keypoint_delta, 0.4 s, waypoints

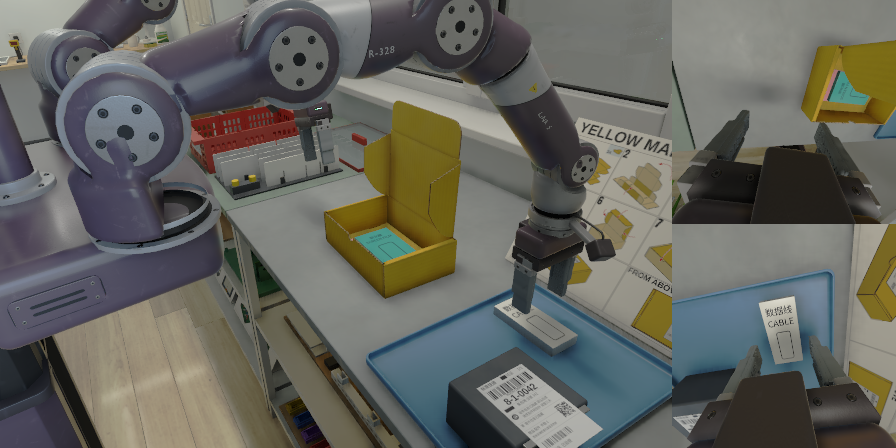R 289 469 595, 0 100 0, 88 0 48, 69. L -63 380 1024, 11 97 -21, 44 -24 -87, 94. Base. Camera 1323, -3 48 88, 100 6 0

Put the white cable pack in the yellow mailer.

R498554502500500501500501500 L500500500 B500500500
